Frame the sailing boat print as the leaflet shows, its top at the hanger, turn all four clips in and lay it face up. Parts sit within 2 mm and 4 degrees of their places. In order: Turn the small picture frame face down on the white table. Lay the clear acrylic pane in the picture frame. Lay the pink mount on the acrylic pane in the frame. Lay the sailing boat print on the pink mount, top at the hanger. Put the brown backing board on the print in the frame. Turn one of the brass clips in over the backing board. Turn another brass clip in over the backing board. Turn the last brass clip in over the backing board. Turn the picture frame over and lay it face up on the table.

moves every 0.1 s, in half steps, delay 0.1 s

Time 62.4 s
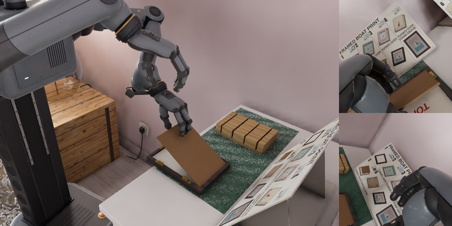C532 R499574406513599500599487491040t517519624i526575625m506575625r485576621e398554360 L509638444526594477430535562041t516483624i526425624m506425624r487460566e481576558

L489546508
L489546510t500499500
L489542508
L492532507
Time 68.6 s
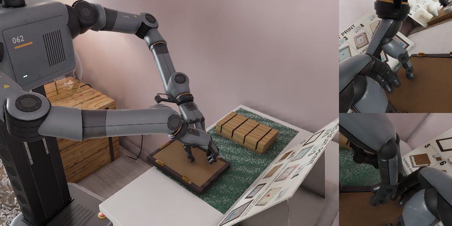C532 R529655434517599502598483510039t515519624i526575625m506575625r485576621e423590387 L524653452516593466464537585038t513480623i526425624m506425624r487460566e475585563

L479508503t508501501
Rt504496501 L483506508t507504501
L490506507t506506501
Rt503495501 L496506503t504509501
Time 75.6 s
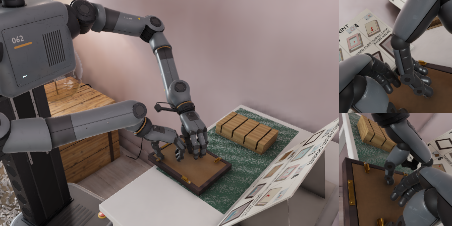C532 R503654435518598501598482512036t514522623i526575625m506575625r485576621e408592372 L525654438516593467461537585037t517479623i526425624m506425624r487460566e482585552

R525494494504514502500t514496500 L500530500t500519501
R531484477t512498500
R535480454 L500524500t500520501
R541488426t495499500 L498500499t499521501
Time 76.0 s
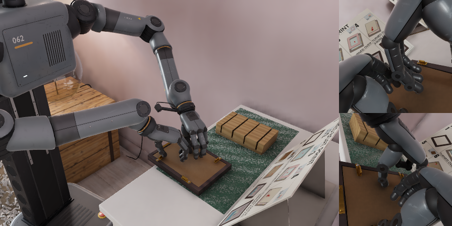C532 R508652432517598501598483506040t528518624i526575625m506575625r485576621e409590372 L525654439516593466461537584037t518478623i526425624m506425624r487460566e482585552

R547498414t491500500 L494478493500502500500t498522501
R547500409501502498500t490500500 L484480473498508499500
R540502419e499498497 L473492459498512499500t499500500
R525514446t497500500 L479514470t500487499
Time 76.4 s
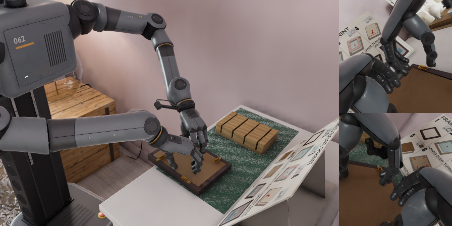C532 R516651416517599501598483505040t520518624i526575625m506575625r485576621e409587370 L524651436515593466463537585057t517498624i526425624m506425624r487460566e483582551

R512524475 L495528487t500484499
R507518503 L502534496t500488499
R506508520 L502536501t501492500
R509504519 L503534499
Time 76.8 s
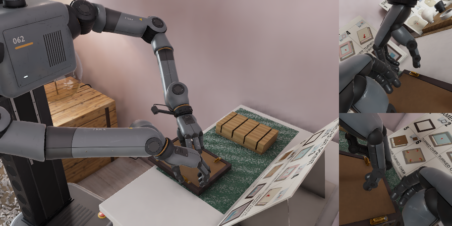C532 R520654411518598501598482505040t517518624i526575625m506575625r485576621e410588372 L521654432514593466466537586039t516481623i526425624m506425624r487460566e484586548

R514506513
R519508511 Lt500506501
R521510512 Lt499509502
R523512513t503505500 Lt499511502
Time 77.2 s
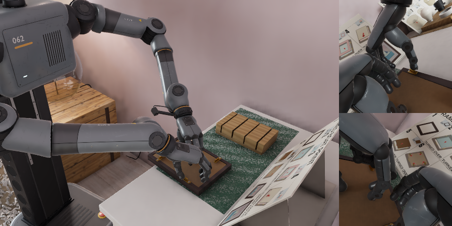C532 R521654413518598501598482505044t515514624i526575625m506575625r485576621e412589373 L521655432514593466466537587031t518472622i526425624m506425624r487460566e484586548

R527512508t503507500 Lt499513502
R528512502t504508500 Lt500515502
R528512498t503509499 Lt500517503
R525510490t503511499 Lt500518503
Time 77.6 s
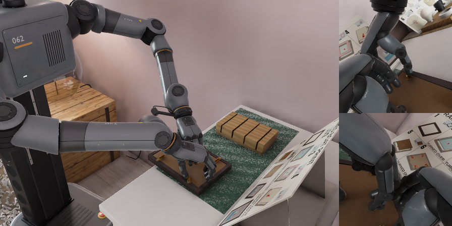C532 R525654415517598501598483505045t516513624i526575625m506575625r485576621e415589377 L521655431514593465466537586032t517473622i526425624m506425624r487460566e484587547

R522506486t502512499 Lt499519502
Rt501512499 Lt499520502
Rt499512499 Lt499522501
R509504495t498512499 Lt499523501
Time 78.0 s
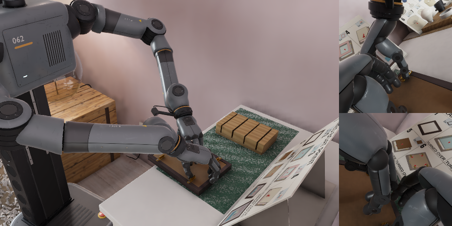C532 R528655414517598501598483505043t520515624i526575625m506575625r485576621e417589379 L521654431514593465466538586033t517475623i526425624m506425624r487460566e484587547

Rt497512498 Lt499524501
R508502497t497513498 Lt499525501
R501496503t496513498 Lt499526501
R497486507t497513498 L500522504t499527500
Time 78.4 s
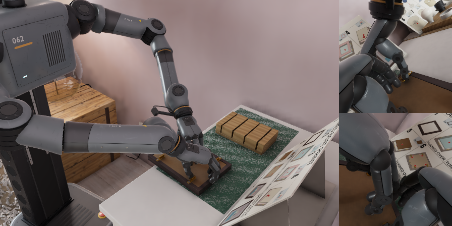C532 R528655414517598501598483505041t519517624i526575625m506575625r485576621e417589379 L521654431514593465466538586035t517476623i526425624m506425624r487460566e484587547

R498472504t497511498 L499496506t499527500
R500464500 L499466506t499527500
R502460501t500496501 L501448503t499520499
R499466502t501491502 L500446500t500494500
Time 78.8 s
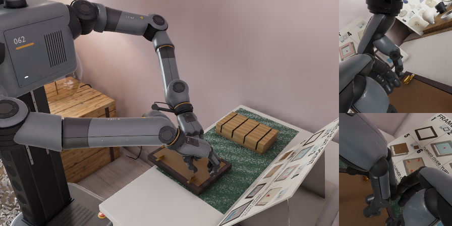C532 R527649415518598501598482505029t516529622i526575625m506575625r485576621e416586376 L521649431513593466466537586059t517501624i526425624m506425624r487460566e485582548

R498480499t501491502 L499468502t500482500
Lt500481500
Rt500497500 Lt500488500
hold
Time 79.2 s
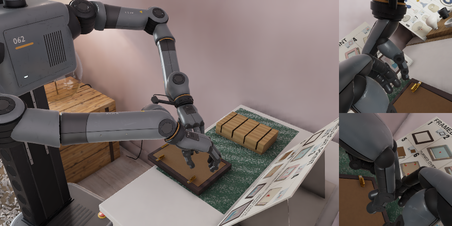C532 R527645415518598501598482505039t517519624i526575625m506575625r485576621e416584375 L521644432514593465466537586043t516484624i526425624m506425624r487460566e486576549

hold
hold
R497500501 L498500499t500499500
L498500499
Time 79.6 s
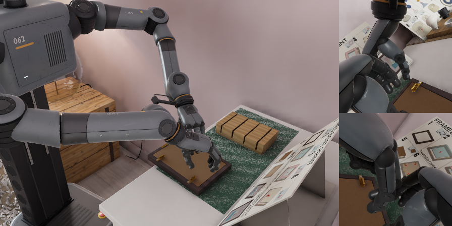C532 R527645415518598501598482505040t516518624i526575625m506575625r485576621e416584375 L521643432514593465466537586041t517482624i526425624m506425624r487460566e486576549

hold
hold
R498496499 L497498501t500501500m500499500
R493480497 L489496508t500506500i501494500m500494500
R486460493 L480494519499498497500
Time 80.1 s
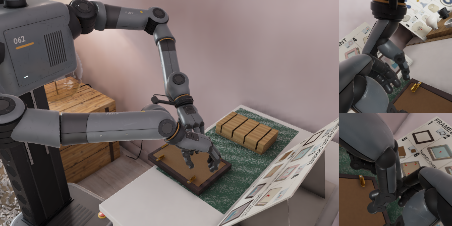C532 R527645415518598501598482505040t516518624i526575625m506575625r485576621e416584375 L521643432514593465466537586040t517482624i526425624m506425624r487460566e486576549

R473434487 L463490536497492492500e479498541
R464416483 L450490554497488488500i500499500e467498557
R461408480e465462462 L445496565494484480500e456508566
R459408479e463464465 L448506568491478472500
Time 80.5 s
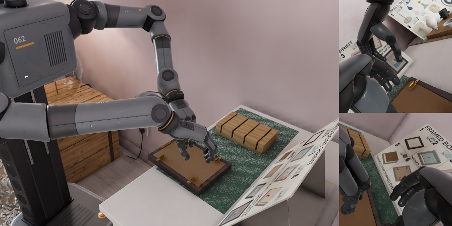C532 R522632412518598501598482505040t516518624i526575625m506575625r485576621e411578369 L514642439520591465464540584051t517487624i527419624m506419625r487460566e481575558

R461410480e465464470 L456516570485476466500
R465412481 L463524569478480463500
R471434486 L470534570468484461500
R480458491 L476542566460488459500
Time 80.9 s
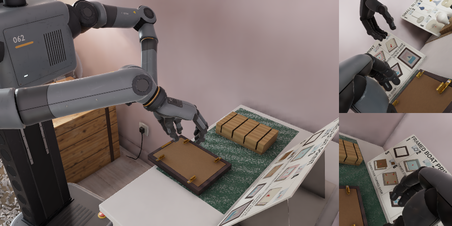C532 R513612408518598501598482505040t516518624i526575625m506575625r485576621e403570362 L505644454547579461463558573052t517488624i527419624m506419625r487460566e470580570

R492480494 L483550560453494463500
L491558553450498465500e483574483
L497564540454500472500
L502562528464500479500
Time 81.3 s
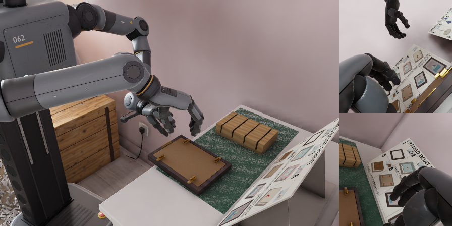C532 R511607407518598501598482505040t516518624i526575625m506575625r485576621e401568360 L502654468569541441483589542052t517488624i527419624m506419625r487460566e463598569

L504548515477500487500
L503530508487500494500
L503514504
L502506501500500500500
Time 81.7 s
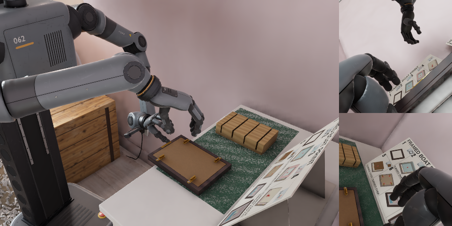C532 R511607406518598501598482505040t516518624i526575625m506575625r485576621e401567360 L502662471572525435491596527052t517488624i527419624m506419625r487460566e461607564

hold
hold
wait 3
L502500501
hold
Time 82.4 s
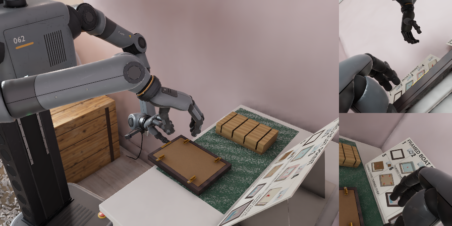C532 R511607406518598501598482505040t516518624i526575625m506575625r485576621e401568360 L503663471572525435491596528052t517488624i527419624m506419625r487460566e461607564

hold
hold
L515498478t500494500i500505500m500505500
L529498461500498500500
L535498459i500505500m500505500
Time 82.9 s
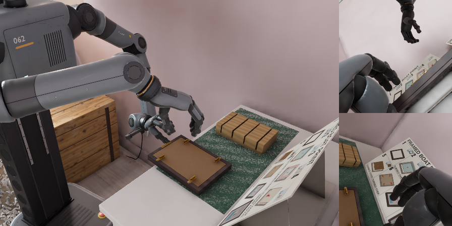C532 R511607407518598501598482505040t516518624i526575625m506575625r485576621e401568360 L504662470572525435491596528050t517487624i527420625m506420625r487460566e462607563

L530500470t500496500i500505500m500505500
L517500482t500496500i500505500m500505500
L509500491t500496500i500505500m500505500
L504500495t500495500i500504500m500505500
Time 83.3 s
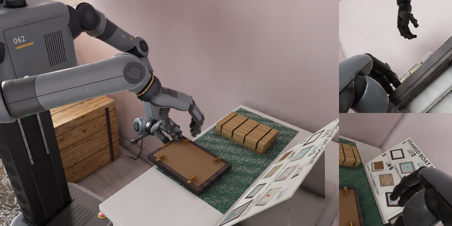C532 R511607406518598501598482505040t516518624i526575625m506575625r485576621e401567360 L510662462572525436491596527035t517480624i526428625m506428625r487460566e464610558

Lt500495500i500504500m500505500
Lt500495500i500504500m500505500
Lt500495500i500504500m500505500
Lt500495500i500504500m500505500
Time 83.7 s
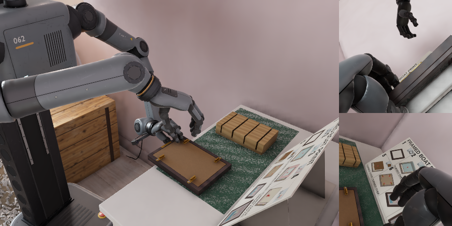C532 R511607406518598501598482505040t516518624i526575625m506575625r485576621e401568360 L511662462572525436491596527026t517475624i525432625m506433625r487460566e464610558

L498496499503500499500t500495500i500505500m500505500
L498484499509500491500t500499500i500499500m500505500
L495470496516500481500t501494498i500502499m500501499
L494460493523500475500t502481494i499507498m500505497r500500498
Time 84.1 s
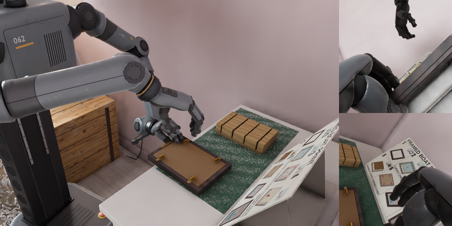C532 R511607406518598501598482505040t516518624i526575625m506575625r485576621e401568360 L511661462573526436493595530020t517473625i525436625m506439625r487460566e464609559

L489454490526502472500t503468488i499514496m500511494r500500497
L486448487528502469500t504462483i498519493m500515492r500500497
L483446481530502463500i498520492r500500497
L476448476536504462500i498521492m500515492r500500497
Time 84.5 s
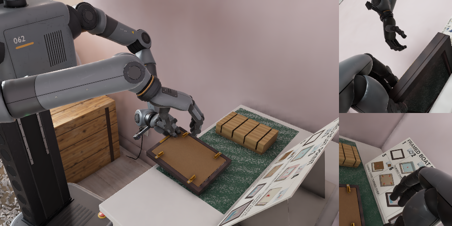C532 R511607406518598501598482505040t516518624i526575625m506575625r485576621e401568360 L509652460578522441512587547015t518470623i525435625m506440623r487460564e467601563

L472448471538504462500r500500497
L466448464539504459500r500500497
L461454460540504457500r500499497
L457460455543504456500
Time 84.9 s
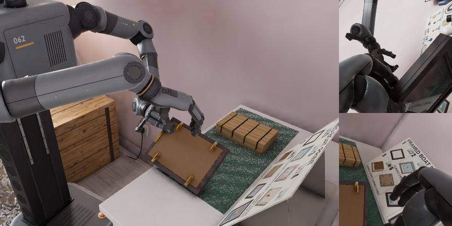C532 R511607407518598501598482505040t516518624i526575625m506575625r485576621e401568360 L503640454582514444536564568015t517469623i525436624m506440623r487460560e469593567

L453464449545506455500r500499498
L449474443546506453500r500499499
L448484442546506453500r500499499e506520483
L450492446545506457500i498519493r500499499
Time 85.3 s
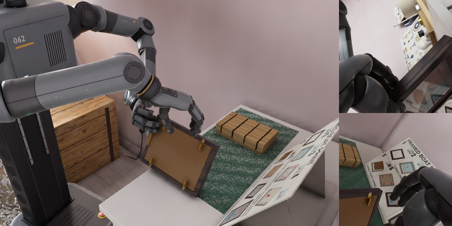C532 R511607407518598501598482505040t516518624i526575625m506575625r485576621e401568360 L493633443583504445553523582014t516469623i525436624m506440623r487458557e470591566

L454496447541506460500m500516492r500499499e499542473
L456502448540504461500e507540461
L455508450540504461500m500517492e518532447
L457514451543506460500e529522434
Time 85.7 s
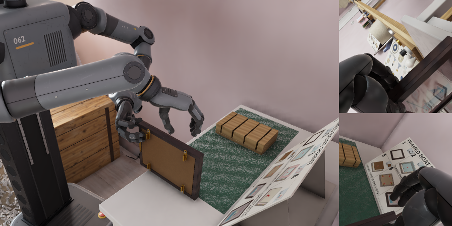C532 R511607407518598501598482505040t516518624i526575625m506575625r485576621e401567360 L481632430581496442555475579014t516469623i525436624m506439624r486457556e472601557

L457524451545506459500e536518418
L457534451548504459500e536516404
L459544456548504459500m500518491e526518397
L463548461547504460500
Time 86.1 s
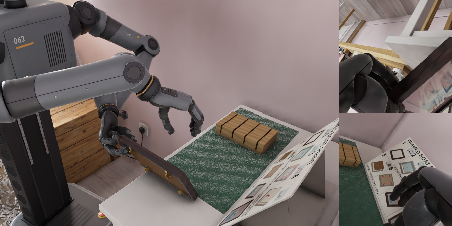C532 R511607406518598501598482505040t516518624i526575625m506575625r485576621e401568360 L473636420578493438546440565014t514468623i525437624m506439624r486457556e478604543

L467548467545504461500t508465485
L473544472543502465500t509465484
L477542478539502468500
L482542483536502470500t509465484
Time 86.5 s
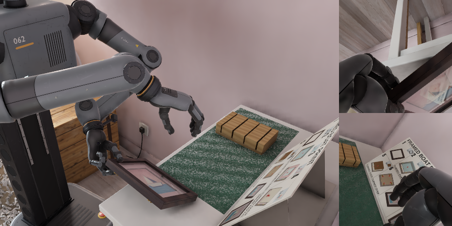C532 R511607406518598501598482505040t516518624i526575625m506575625r485576621e401568360 L465648411574492433522409535014t514468623i525438624m506438624r486457556e478609518

L488542488532502473500t509465484m500519490
L491538491529500476500t510465484
L496534494525500481500
L497528496520500485500
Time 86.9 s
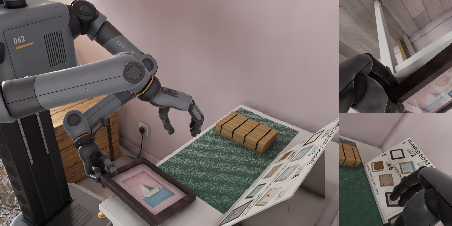C532 R511607406518598501598482505040t516518624i526575625m506575625r485576621e401568360 L462657408572494431502401512014t514469623i525438624m506438624r486457556e475612508

L498514499511500492500
Lt510465484
hold
Lt511465484
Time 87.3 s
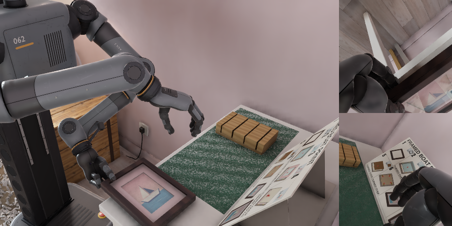C532 R511607406518598501598482505040t516518624i526575625m506575625r485576621e401568360 L462660408572494431496400504014t514469623i525438624m506438624r486457556e474613505

L500500500
hold
hold
hold
hold
hold
Lt511465484
hold
hold
hold
Lm500519490
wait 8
Lt510465484
hold
Lt507476492i499512496m500513494
Lt502494499i500503499m500503499
Lt500501500i500499500m500499500
Lt500501500i500498500m500499500
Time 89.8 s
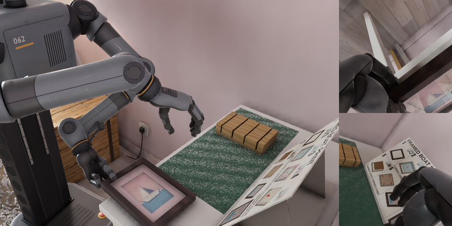C532 R511607406518598501598482505040t516518624i526575625m506575625r485576621e401568360 L462660408572495431497400504015t516470624i525438624m506438624r486457556e474613505

Lt500501500i500498500m500499500
Lt500502500i500498500m500499500
Lt500507500i501494500m500494500r500501503
Lt501511500i501487500m500487499r500501505
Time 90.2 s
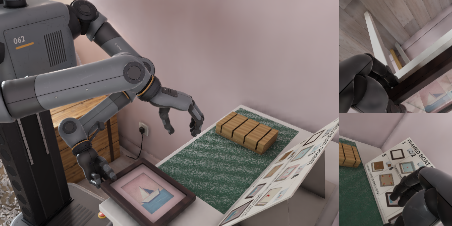C532 R511607406518598501598482505040t516518624i526575625m506575625r485576621e401568360 L462660408572495431497400505024t516473624i525433625m506433625r486457557e474613506

Lt501511500i501487500m500485499r500501505
Li501493500m500492500r500501505
Li500499500m500499500r500501505
Lr500501505
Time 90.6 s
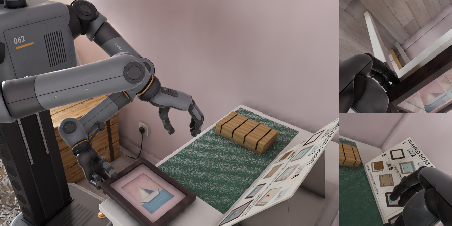C532 R511607406518598501598482505040t516518624i526575625m506575625r485576621e401568360 L462660408572495431497400505046t517484624i526422625m506421624r487459564e474613506

hold
hold
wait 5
L499500502
L496500503
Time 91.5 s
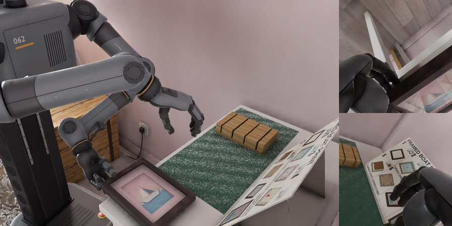C532 R511607406518598501598482505040t516518624i526575625m506575625r485576621e401568360 L462660408572495431497400505045t517484624i526423625m506422624r487460567e474613506

L492500507
L485500513
L474500528
L471494539
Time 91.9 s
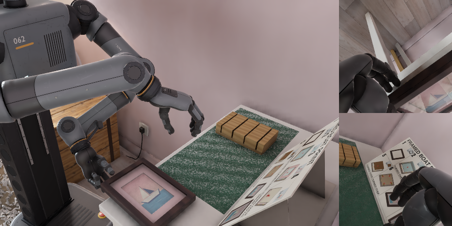C532 R511607406518598501598482505040t516518624i526575625m506575625r485576621e401568360 L459660410572495431497400505045t517484624i526423625m506422624r487460567e474613506

L492478554
L519468559e529472547
L531468548
L529474531
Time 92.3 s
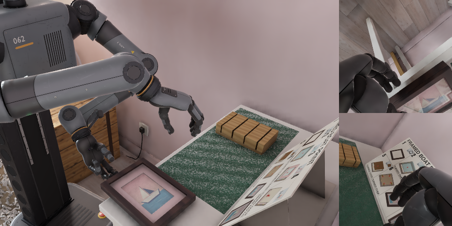C532 R511607406518598501598482505040t516518624i526575625m506575625r485576621e401568360 L459655422572495431497400505045t517484624i526423625m506422624r487460567e477611514

R498500499 L516486514
hold
L500500500
hold
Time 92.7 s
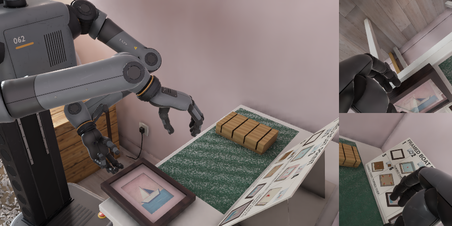C532 R510607406518598501598482505040t516518624i526575625m506575625r485576621e401568360 L462653425572495431497400505045t517484624i526423625m506422624r487460567e480607519

L504500497
L515500487
L524500476
L530500470
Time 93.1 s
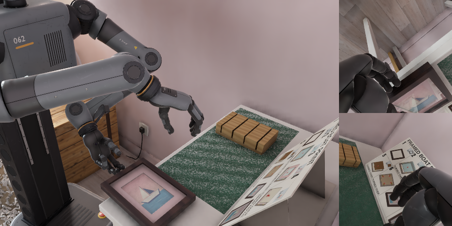C532 R510607406518598501598482505040t516518624i526575625m506575625r485576621e401568360 L465653422572494431497400505045t517484624i526423625m506422624r487460567e480607518

L532498469
L533498467
L532500469
L524500476
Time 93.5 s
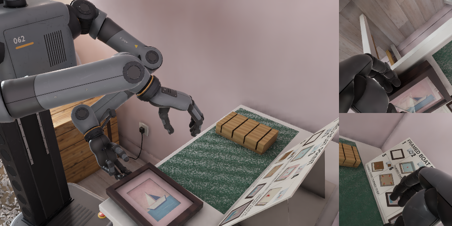C532 R511607406518598501598482505040t516518624i526575625m506575625r485576621e401568360 L471652416572495431497400505045t517484624i526423625m506422624r487460567e481605516

L512498488
L496494503
L483490518
L463486536
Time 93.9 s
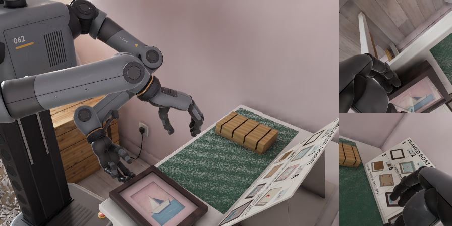C532 R511607406518598501598482505040t516518624i526575625m506575625r485576621e401568360 L473652414572495431497400505045t517484624i526423625m506422624r487460567e481604514

L449480547
L442476552
L445476552e494508513
L456480541
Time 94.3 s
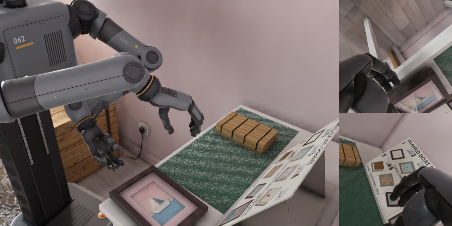C532 R510607406518598501598482505040t516518624i526575625m506575625r485576621e401568360 L462647425572495430497400505045t517484624i526423625m506422624r487460567e481606519

L469488529
L484494515
hold
hold
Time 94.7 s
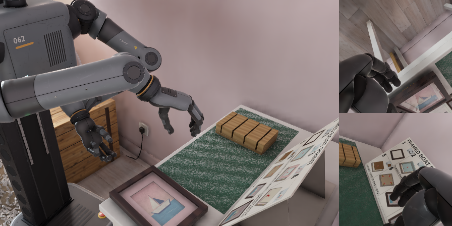C532 R510607406518598501598482505040t516518624i526575625m506575625r485576621e401567360 L456645430572495431497400505045t517484624i526423625m506422624r487460567e480607520

hold
hold
hold
hold
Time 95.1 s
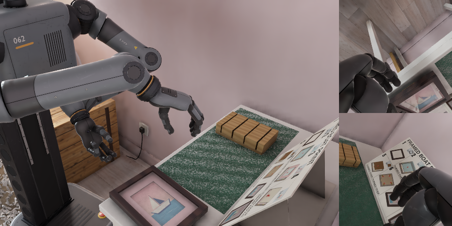C532 R511607406518598501598482505040t516518624i526575625m506575625r485576621e401567360 L456645430572495431497400505045t517484624i526423625m506422624r487460567e480607520

hold
hold
hold
hold
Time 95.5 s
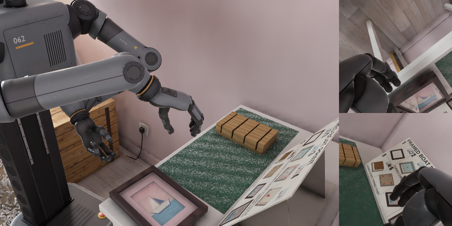C532 R511607406518598501598482505040t516518624i526575625m506575625r485576621e401567360 L456645430572495431497400505045t517484624i526423625m506422624r487460567e480607520

done
